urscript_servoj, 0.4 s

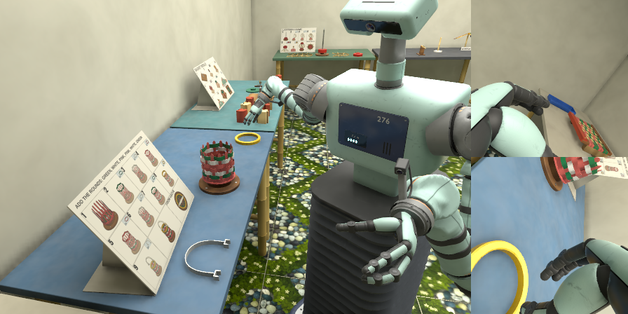R joints -40 28 95 75 127 -115 -70, -107 -703 94, 11 -43 -90, 97 22 2, 37, tips 18 17 105, 18 61 105, 3 73 105. L joints 22 18 -4 142 19 -86 130, 502 199 295, 80 -58 -14, -59 -81 -3, 81, tips 13 10 103, 18 -89 104, 3 -89 105. Torso joints 232. Base. Camera 856 366 641, -56 -69 -46, -76 64 -5
servoj([-0.6939, 0.4812, 1.6647, 1.3006, 2.2162, -2.0153, -1.2193]) # right
rq_move(137) # right
set_thumb([0.018, 0.017, 0.105]) # right
set_index([0.018, 0.061, 0.105]) # right
set_middle([0.003, 0.073, 0.105]) # right
servoj([0.3884, 0.3096, -0.0785, 2.4732, 0.3242, -1.5032, 2.2712]) # left
rq_move(0) # left
set_thumb([0.013, 0.010, 0.103]) # left
set_index([0.018, -0.089, 0.104]) # left
set_middle([0.003, -0.089, 0.105]) # left
set_torso([0.232])
set_base([0.000, 0.000, 0.0000])

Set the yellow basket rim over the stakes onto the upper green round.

servoj([-0.7213, 0.5593, 1.7007, 1.0785, 2.1868, -2.0196, -1.3329]) # right
rq_move(138) # right
set_middle([0.003, 0.074, 0.105]) # right
servoj([0.3883, 0.3093, -0.0788, 2.4728, 0.3232, -1.5035, 2.2714]) # left
set_base([0.000, 0.000, -0.0005])
